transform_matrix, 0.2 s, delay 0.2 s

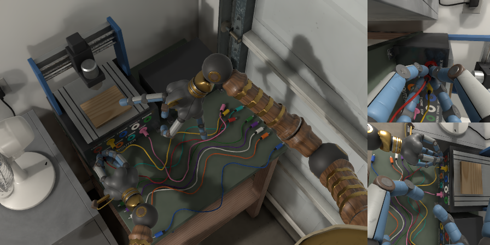R 775 -147 1112, 24 53 -81, 80 -58 -15, 32, tips 0 -26 163, 146 0 157, 0 26 163, -146 0 158. L 880 46 918, 98 0 -19, 14 71 70, 8, tips 0 13 179, 14 0 179, 0 -14 179, -13 0 179. Base. Camera 156 168 2301, 42 -27 -87, -58 -82 -3
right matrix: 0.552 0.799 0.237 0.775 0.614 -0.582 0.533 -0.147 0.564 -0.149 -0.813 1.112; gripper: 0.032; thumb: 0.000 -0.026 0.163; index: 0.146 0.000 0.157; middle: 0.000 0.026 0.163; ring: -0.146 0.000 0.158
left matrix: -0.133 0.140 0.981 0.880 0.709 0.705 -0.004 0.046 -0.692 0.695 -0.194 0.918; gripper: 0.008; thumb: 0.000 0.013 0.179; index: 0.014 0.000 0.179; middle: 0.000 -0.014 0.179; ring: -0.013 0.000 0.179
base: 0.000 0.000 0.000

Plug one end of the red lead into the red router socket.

right matrix: 0.552 0.799 0.237 0.775 0.614 -0.582 0.533 -0.147 0.564 -0.149 -0.812 1.113; thumb: 0.000 -0.025 0.163; index: 0.147 0.000 0.156
left matrix: -0.135 0.143 0.980 0.898 0.708 0.706 -0.005 0.046 -0.693 0.694 -0.197 0.920; gripper: 0.000; thumb: 0.000 -0.009 0.164; index: -0.019 0.000 0.156; middle: 0.000 0.016 0.157; ring: 0.020 0.000 0.155
